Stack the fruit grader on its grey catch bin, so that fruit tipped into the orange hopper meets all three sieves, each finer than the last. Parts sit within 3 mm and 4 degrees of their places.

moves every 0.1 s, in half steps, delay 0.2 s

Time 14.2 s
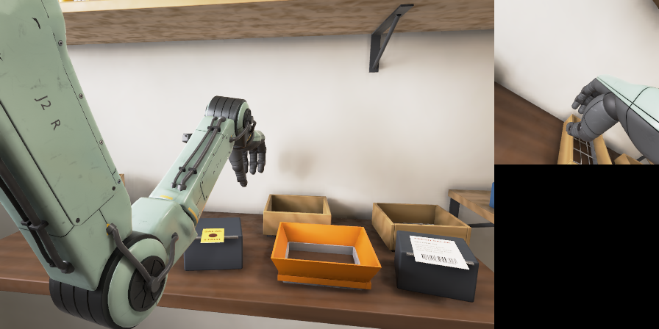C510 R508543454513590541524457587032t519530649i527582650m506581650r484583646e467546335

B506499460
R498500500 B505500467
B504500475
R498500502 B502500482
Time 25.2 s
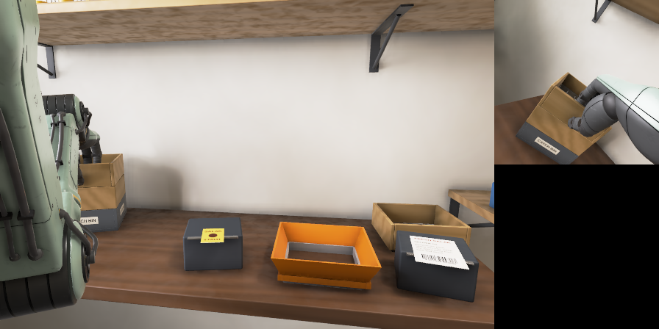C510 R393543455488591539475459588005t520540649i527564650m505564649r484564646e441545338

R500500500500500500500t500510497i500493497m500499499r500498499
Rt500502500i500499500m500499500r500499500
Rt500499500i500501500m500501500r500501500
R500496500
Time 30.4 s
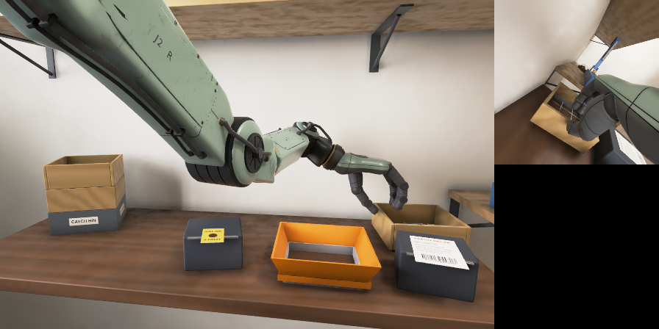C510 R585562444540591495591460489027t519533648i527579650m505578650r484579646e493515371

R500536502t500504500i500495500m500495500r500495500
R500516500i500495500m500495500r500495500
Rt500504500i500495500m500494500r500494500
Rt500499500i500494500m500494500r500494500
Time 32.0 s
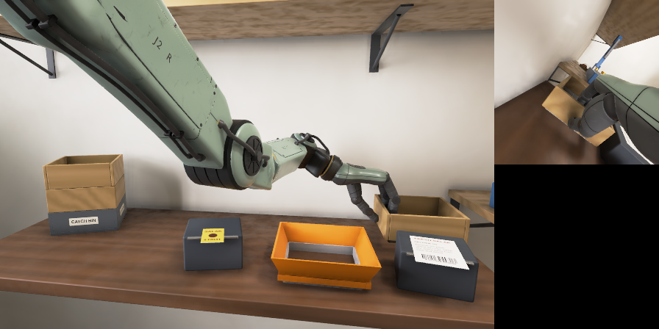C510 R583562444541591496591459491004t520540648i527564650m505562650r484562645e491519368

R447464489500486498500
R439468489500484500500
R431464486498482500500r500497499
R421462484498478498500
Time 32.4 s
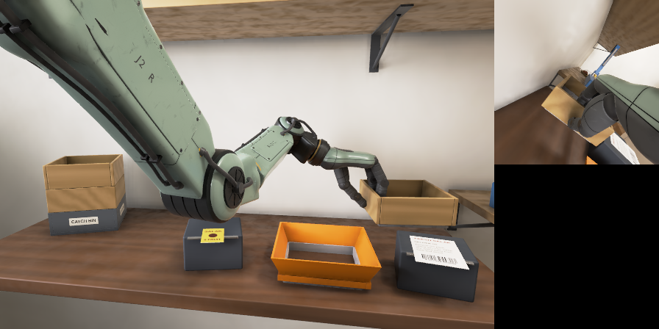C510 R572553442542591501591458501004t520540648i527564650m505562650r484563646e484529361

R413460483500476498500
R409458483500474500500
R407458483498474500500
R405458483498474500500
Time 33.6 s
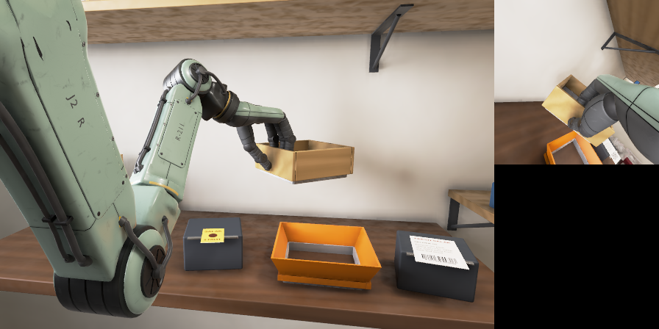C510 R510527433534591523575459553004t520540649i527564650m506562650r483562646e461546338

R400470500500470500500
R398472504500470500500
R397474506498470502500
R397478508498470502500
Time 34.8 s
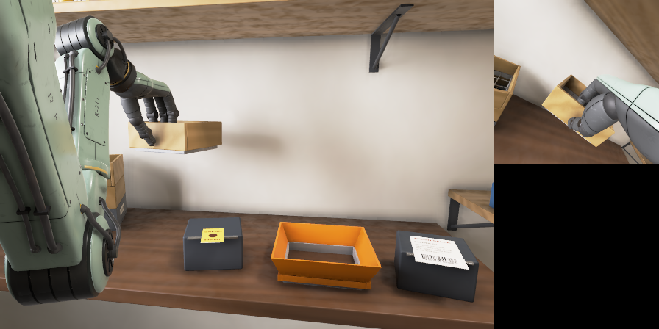C510 R442515440511593535524463590004t520540649i527564650m505562650r483562646e445543343

R400498532502470502500
R400498532500470502500
R400498530500468502500
R400496530502468502500
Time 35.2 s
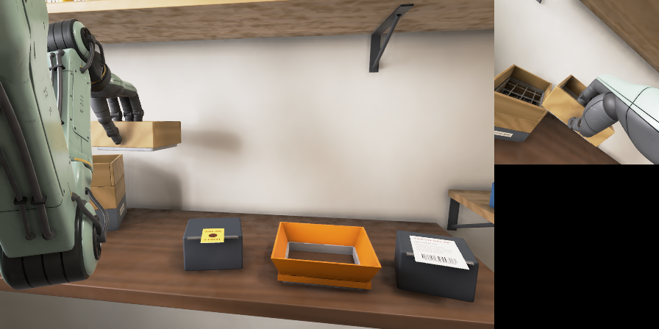C510 R419515447502593536503464593004t520540649i527564650m506562650r483562646e439540348

R402498531502470502500
R408502529502472502500
R433510522502480502500
R463518512502488502500
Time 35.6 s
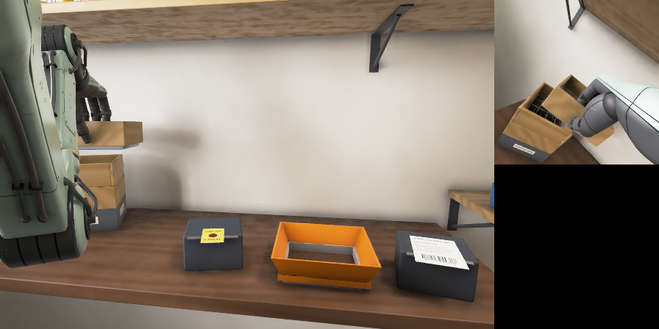C510 R397516453494594534482465592004t520540649i527564650m505562650r483562646e434536353

R486514505t499517494m500497498r501496498
hold
R500498500
hold
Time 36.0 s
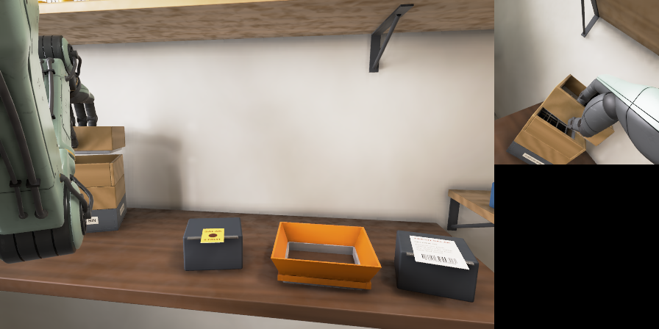C510 R392519455491594534477465591004t520540648i527564650m505563650r483562645e433536353

hold
R500498500502496500500t498517495m500497499r501498499
R498500498500492500500
R498506498498490500500
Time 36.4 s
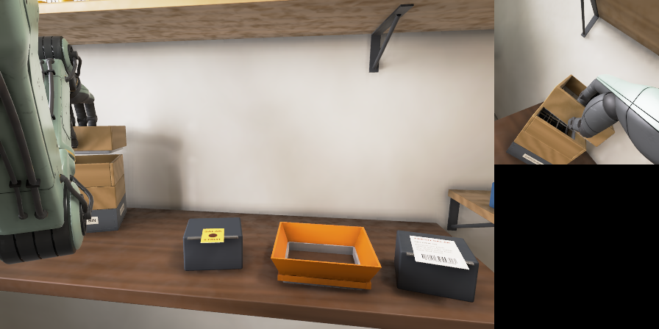C510 R392519455491594534476465590004t519540648i527564650m505563649r484562645e434536353

R498512500498490500500
R498516500
R500518498500498500500
R500514500
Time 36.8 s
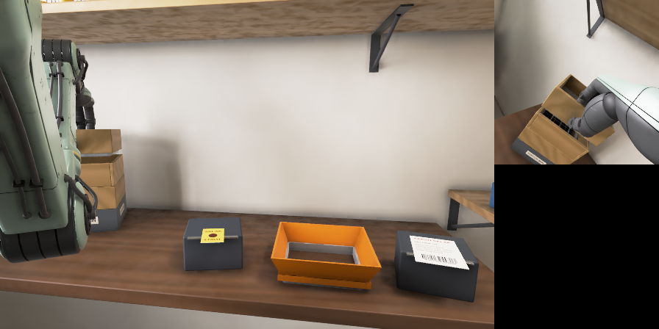C510 R391522455489594531470467590004t519540649i527564650m505563650r484562646e435536353

R500508502504500500500
R500512498510500501500
R500522492514500503500
R500518492512500503500
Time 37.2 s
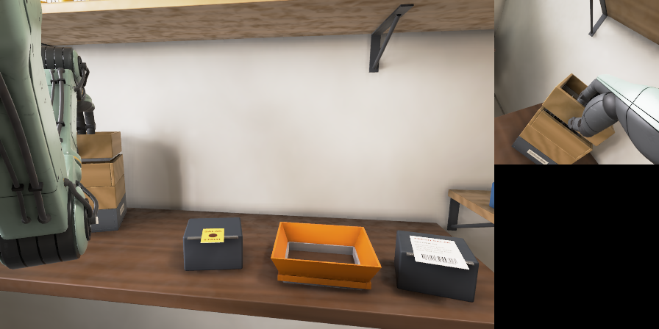C510 R391525455489593534470464588004t519540649i527564650m505563650r484562645e436538350

hold
hold
hold
hold
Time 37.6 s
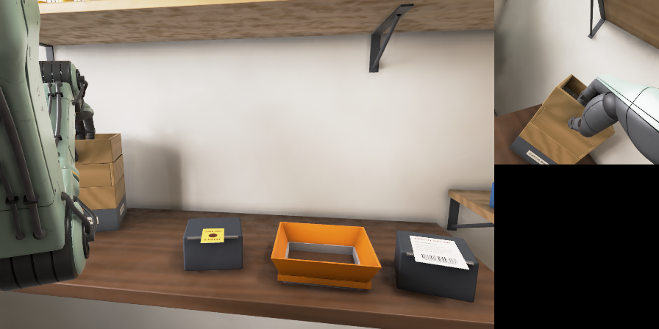C510 R391527454488592538470460587004t519540649i527564650m505563650r484562645e437541346

Rt499516495i500492497r500499499
Rt499507498i500496499m500499499r500499500
Rt500499500i499500500m500501500r501500500
R500496500i500501500r500501500
R500484500t500499500m500501500
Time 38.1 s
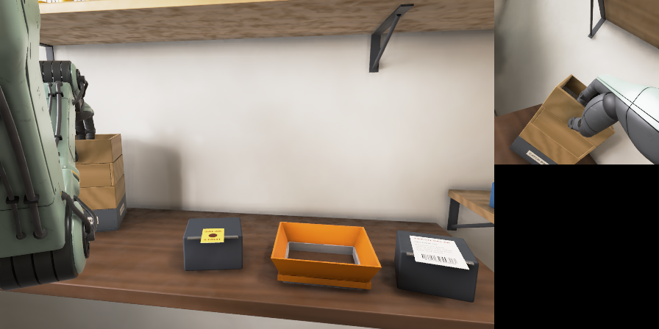C510 R391527455488592538471460587006t519539649i527565650m505563650r484563646e437540346

R502468500i500501500m500501500r500502500
R504444500t500499500i500502500m500502500r500502500
R512428499
R544444496502504500500t500496500i500505500m500505500r500505500
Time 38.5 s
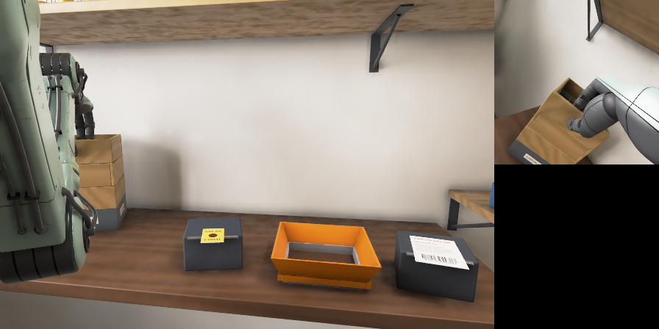C510 R392520455488591539470459586009t519537649i526567650m505565650r484564646e436538349

R580472496504508502500t500494500i500510500m500511500r500509500
R602492496506510502500t500493500i500511500m500514500r500509499
R606498496508510502500t500496500m500510500r500510500
R604502496508508500500t501499500i501504500r499508500
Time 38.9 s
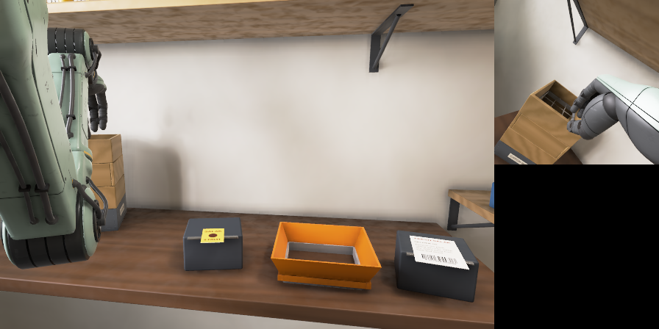C510 R407512454489590542475456586024t519532649i527575650m505575650r484572645e441538351

R605502494506508500500t501502500
R605502494506510500500
R605502492506510500500t500502500r500501500
R603506484506510502500
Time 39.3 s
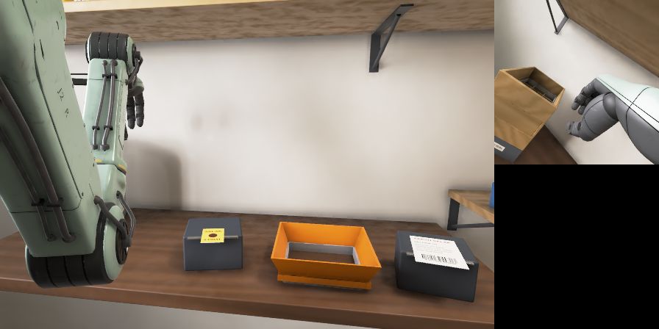C510 R430512453491587548481451585028t520532649i527579650m505579650r483580645e451542345

R601510478508510500500
R598510471508510500500
R596514463506510500500
R593518457506510500500
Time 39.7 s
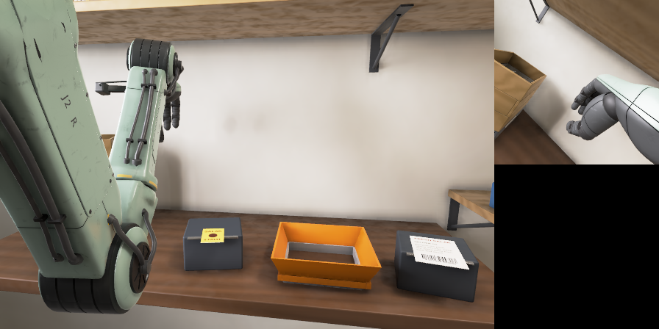C510 R453514448493584553488446583028t520533649i527579650m505579650r484580645e459546337

R591520451506510500500
R587522445506510500500
R583524443506508500500
R580526438506508498500
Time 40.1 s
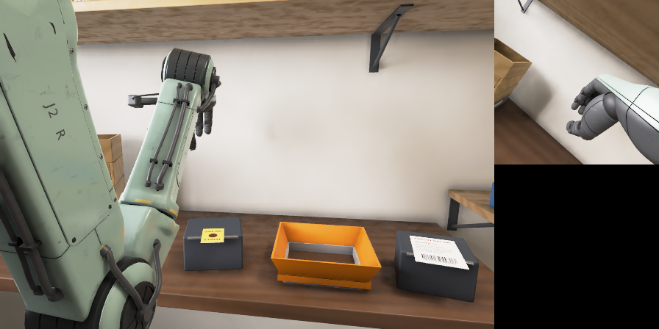C510 R474518437496581558495442581028t520533649i527579650m505579650r484580645e463550323

R576528434506508498500
R572530432504508500500
R570530430504508500500
R568532426504508500500
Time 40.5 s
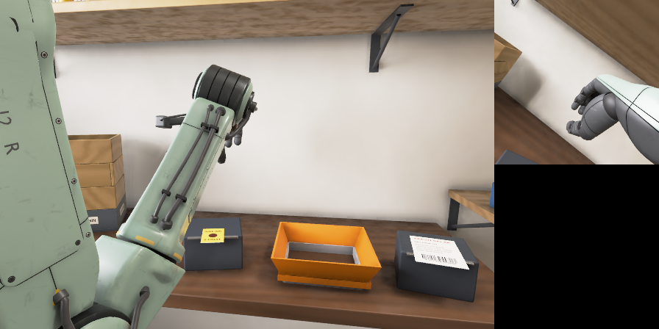C510 R491523423500578562499438578028t520533649i527579650m505579650r484580645e460552308

R566534426504508498500
R564534425504508498500
R564534423504508500500
R564534423502508500500
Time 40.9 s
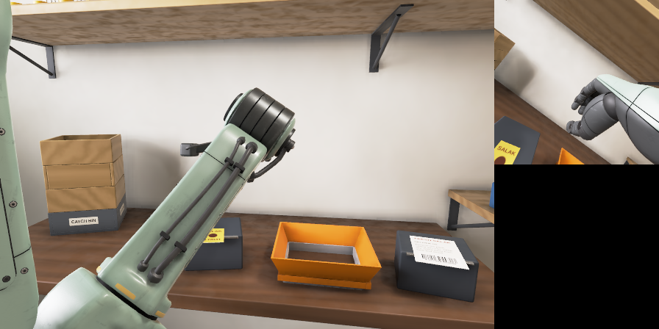C510 R506530406504575566503434575028t520533649i527579650m505579650r484580645e452552298

R564534423502506500500
R564536425504506500500
R564538427504506500500
R559550439502506500500
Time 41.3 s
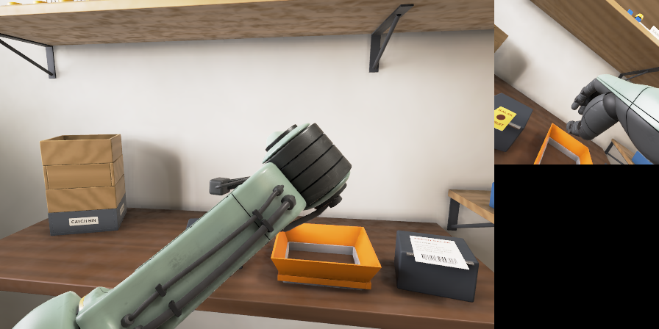C510 R520537389507572569507431572028t520533649i527579650m505579650r484580645e447552298

R553564455500506498500
R539576480500504500500
R526576503500502500500
R513560513
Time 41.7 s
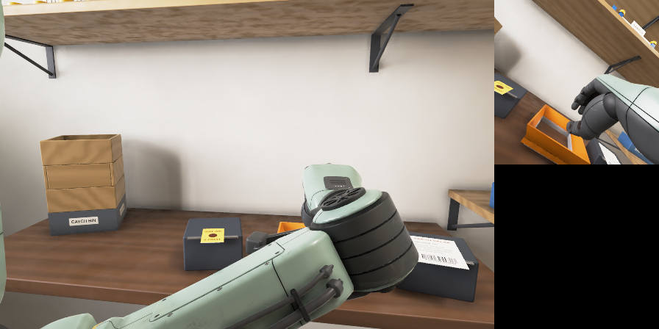C510 R532550379510570570510429570028t520533649i527579650m505579650r484580645e446552299

R503538510
R502518506
hold
R500500500
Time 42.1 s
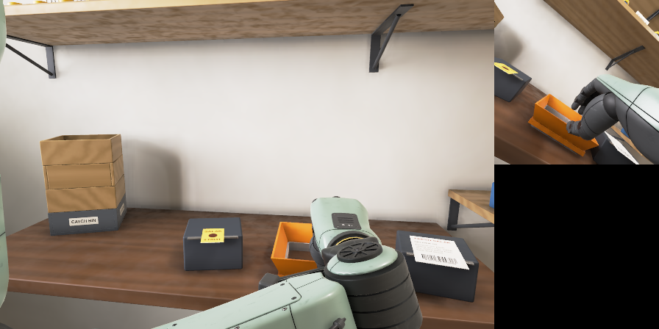C510 R534560381510570570510429570028t520533649i527579650m505579650r484580645e447552299

hold
R500502500
R500510504
R501522510t500502500i500498500m500498500r500499500
R503538516t500506500i500495500m500495500r500495500
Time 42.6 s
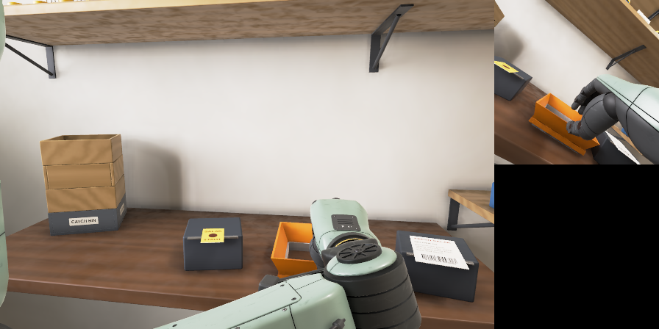C510 R534561381510571570510429570028t520533649i527579650m505579650r484580645e447552299

R503548518i500495500
R503540516t500505500i500495500m500495500r500495500
R503526510t500505500i500494500m500495500r500495500
R502514504t500505500i500495500m500495500r500495500
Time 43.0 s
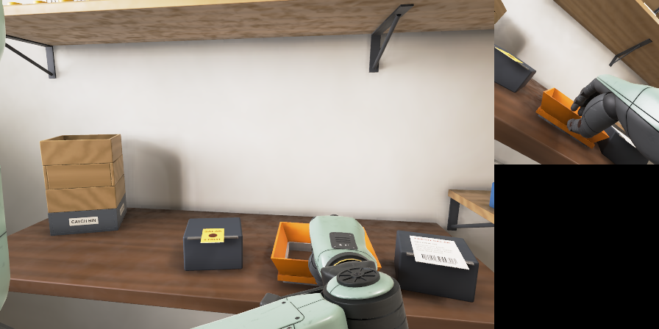C510 R534570385510571570510429570017t520538649i527574650m505574650r484576645e448552299

Rt500505500i500494500m500495500r500495500
Rt500505500i500494500m500495500r500495500
Rt500505500i500494500m500495500r500495500
Rt500500499i500494500m500495500r500495500
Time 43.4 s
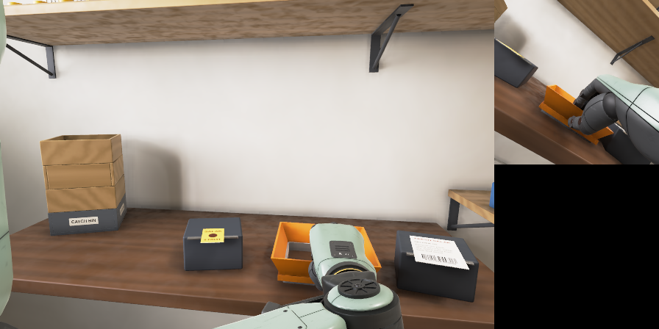C510 R535571386510571570510429570005t520543649i528567650m505568650r484569645e448552299

Rt500504499i500497499m500499500r500494500
Rt501510497i499494497m500499499r500494500
Rt501517495i499492496m501498498r500496499
R500498500t502519493i499491496m501497497
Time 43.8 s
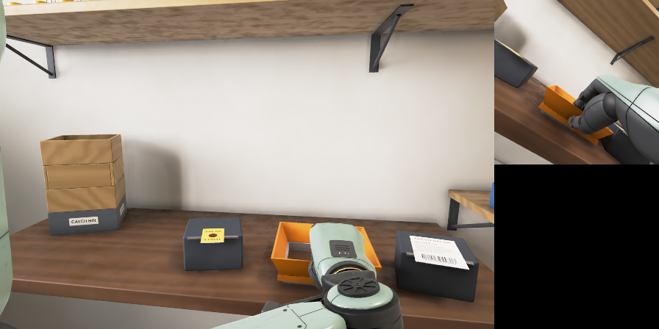C510 R534571386510571570510429570002t520544649i528564650m505565650r483564646e448552299

R500484500m501496498r501495498
R498466500502500498500t501517494i500490496r501496498
R496440502506500496500
R490416505508500496500i499488496
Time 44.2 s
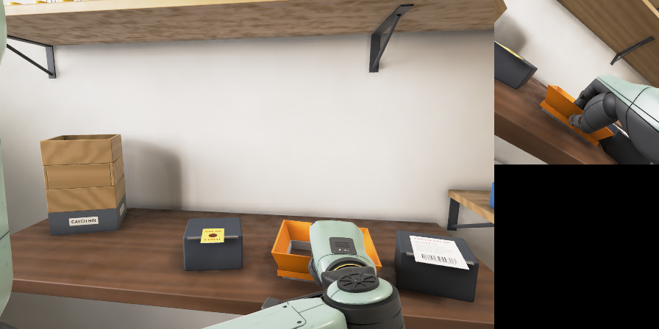C510 R534568386511571570510429570000t520546648i527566650m506564649r484563646e448552299

R477406517506498496500
R464406526504496496500
R450416537504494498500m500498499r500499500
R437428545504494500500
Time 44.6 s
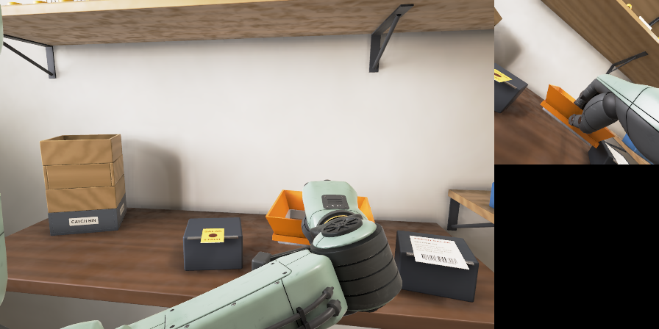C510 R530548389512568572507427568000t520546649i527565650m506564649r484562645e447552298

R431436550502492500500
R431440552502492500500
R431440552502492500500r501497499
R429440552502492500500
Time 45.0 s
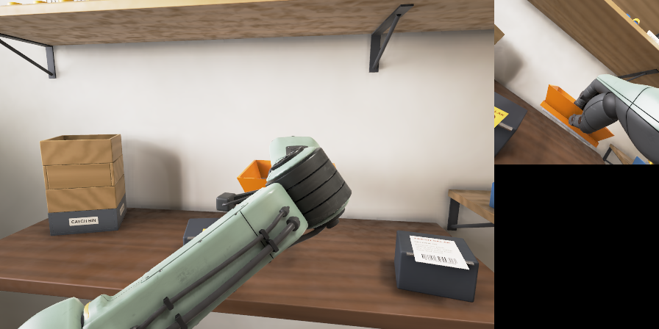C510 R515534400508568573504427568000t520546649i527565650m506564649r483563646e448552296

R429440552502492500500
R429440552502492500500
R429442552502492500500
R427442552502492500500
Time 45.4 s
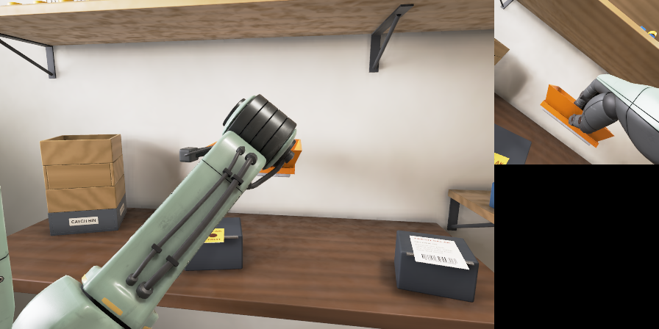C510 R499521412504569573500427569000t520546649i527565650m506564649r484562646e453553299

R425446550500492500500
R421448550500490500500
R417452549502490500500
R415456547502490500500
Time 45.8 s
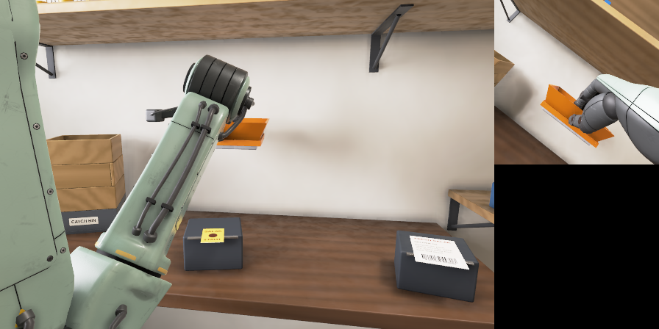C510 R482509423500569572496428569000t520546649i527565650m506564649r484562646e460552309

R413460545500490500500
R411464543500490500500
R410470541500490500500
R406474539500490500500
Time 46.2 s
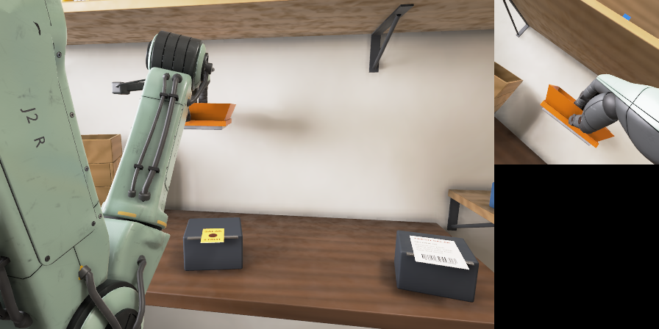C510 R463500434495570571491428569000t520546649i527565650m506564649r484562646e461550322

R404480535500490500500
R402486533500490500500
R400494528500490500500
R398500526500490500500
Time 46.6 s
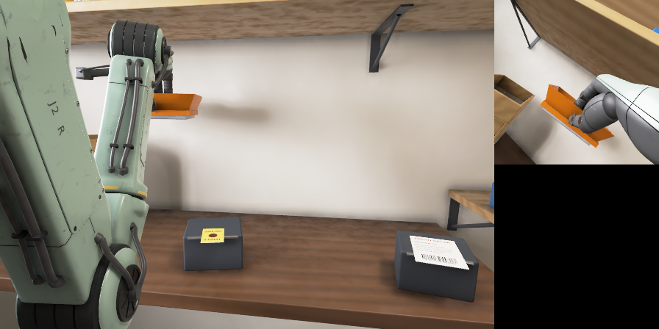C510 R441496442490571570486429570000t520546649i527565650m506564649r484562646e456547333

R398502524500490500500
R399504522502488502500
R399506520502488502500m499499500
R399508520500490500500
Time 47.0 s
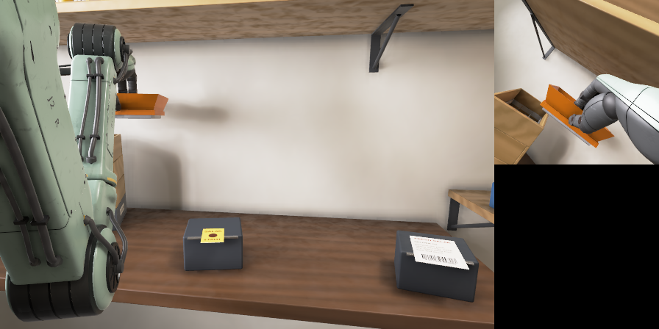C510 R418496448485571568481430569000t520546649i527565650m506564649r484562646e448545339

R403508521500490500500
R415512519500490500500
R443518513
R474520505
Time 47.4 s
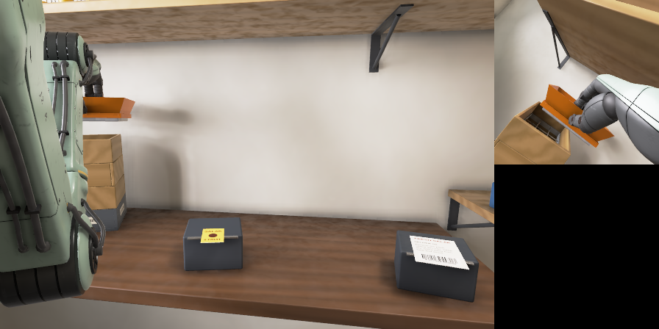C510 R396498452480572566476431568000t520546649i527565650m505564650r484562646e440543342

R492512500502498502500
R500504500
hold
Rr500496498
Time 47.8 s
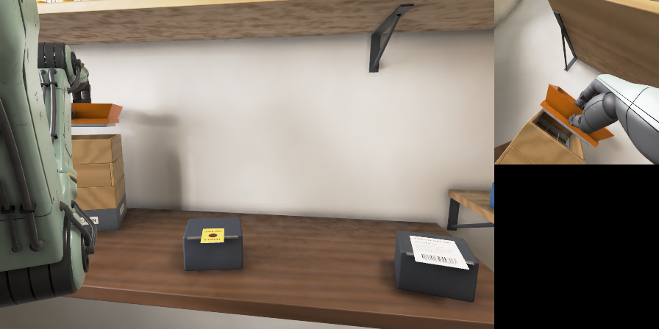C510 R392501453479572566475431568000t520546649i527565650m505564650r484563646e439543341

R500500498
R500512498498502496500
R500526498496502494500
R500530498496502496500
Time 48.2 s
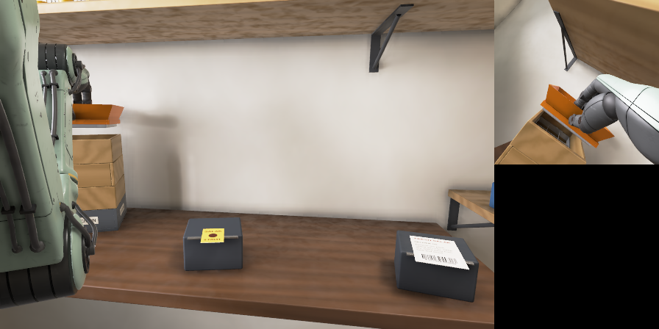C510 R392503453480573565475432569000t520546649i527565650m505564649r484562645e439543341

R500524500
R500514500502500500500
R500508500504500500500
R502516498510500503500
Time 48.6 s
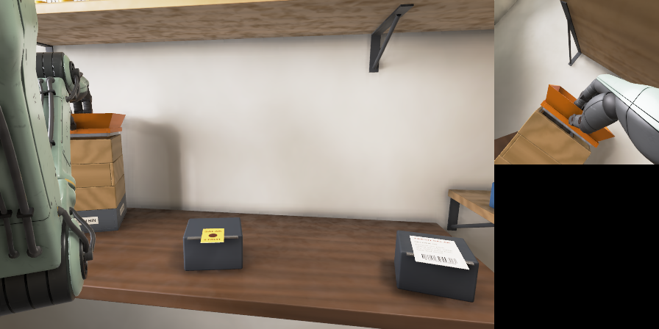C510 R392508453482574564474433570000t520546649i527565650m505564649r484562645e440544338

R502524494514500505500
R502518494510500503500
hold
hold
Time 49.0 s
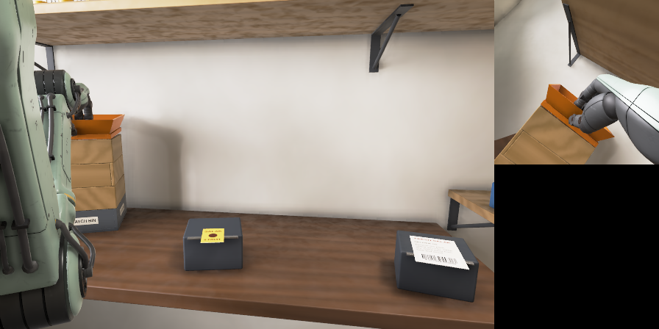C510 R393512452480569569475428565000t520546648i527565650m505564649r484562645e442547332

hold
R500490500t500516495
R500480500
R500468500498500500500
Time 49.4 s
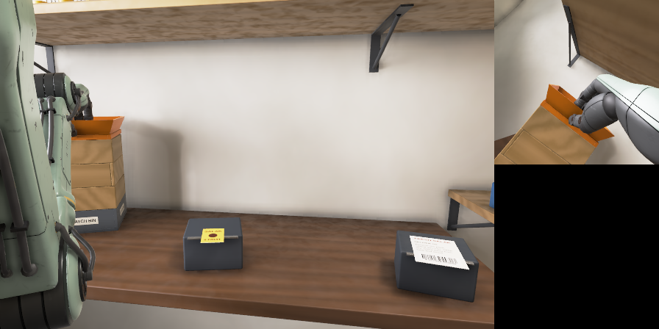C510 R393511452481570569475428565000t520546649i527565650m505564650r483562645e442547333

R500464502492500498500
R500466502490500497500
R500476502492500498500
R500486500
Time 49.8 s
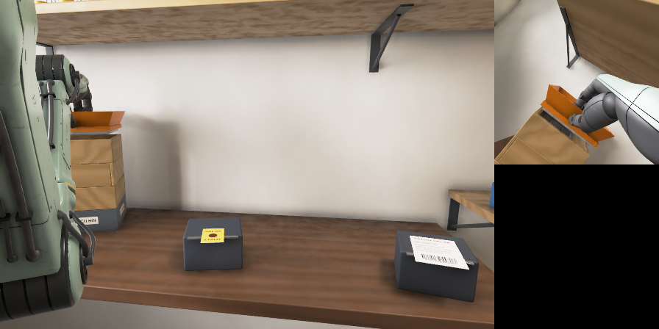C510 R393505453482573565474432569000t520546649i527565650m505564650r484562645e439544340

hold
hold
hold
R500506500498498500500
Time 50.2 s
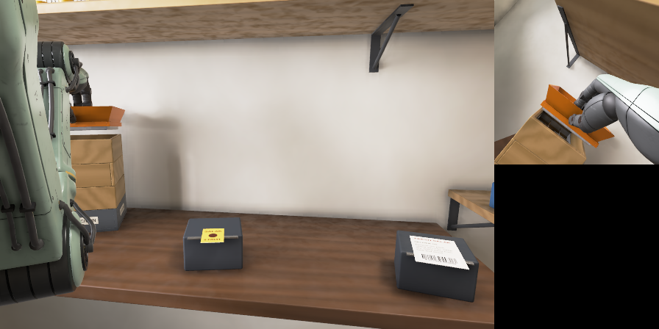C510 R393503453482575564474434570000t520546649i527565650m505564650r484562645e439543342

R502514500498496502500
R502520500
R500520498500500500500
R500514500
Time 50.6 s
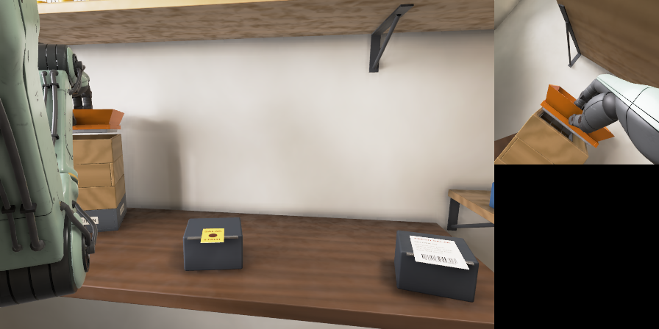C510 R393506453480576562473435571000t520546649i527565650m505564650r484562645e440543341

R500508502504500500500
R500516498510500503500
R500524492516500503500
R500516492512500503500
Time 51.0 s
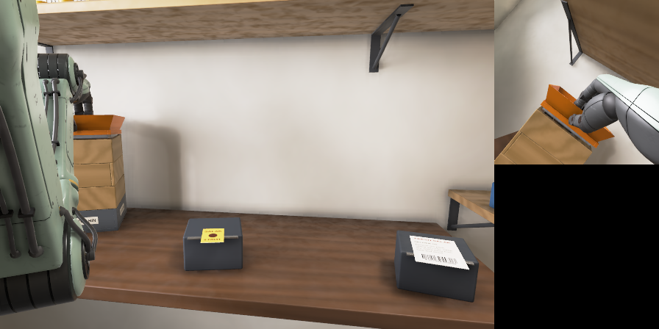C510 R393510453480574564473433569000t520546649i527565650m505564650r484562645e441545337

hold
hold
hold
R500500500500500500500t500512496i500491497r500498499
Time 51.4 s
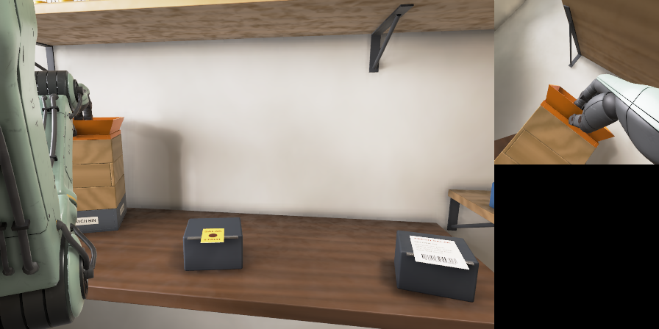C510 R393512452480571568474429566000t520546649i527565650m505564650r483562645e442547333

Rt500504499i500497499m500499500r500499500
Rt500499500i500501500m500501500r500501500
hold
Rt500499500m500501500r500501500
R502498498t500499500i500501500m500502500r500501500
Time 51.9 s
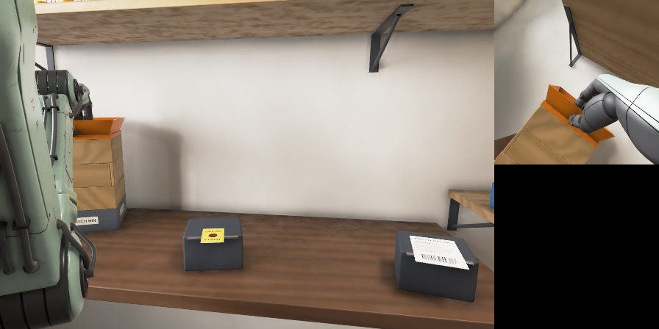C510 R393512452480571568474429566002t520544649i527567651m505565650r483563646e442546333

R502490496t500497500i500503500m500503500r500503500
R502480492t500493500i500509500m500507500r500508500
R507462482t500491499i500510499m500509500r500512500
R510450470t500501499i500499499m500501500r500503500
R514456457t500500499i500499499m501501500r500503500
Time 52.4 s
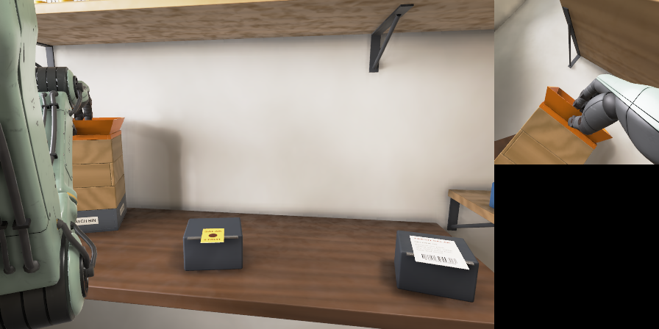C510 R393509451480571568474429566012t520540649i527573651m505570650r483568646e442546334

R519472449t500498500i500501500m501503500r501504500
R516486459t500492500i501507500m500508500r501509500
R509494474t500490500i501510500m500511500r500511500
R505498488t500489500i500511500m500511500r500511500
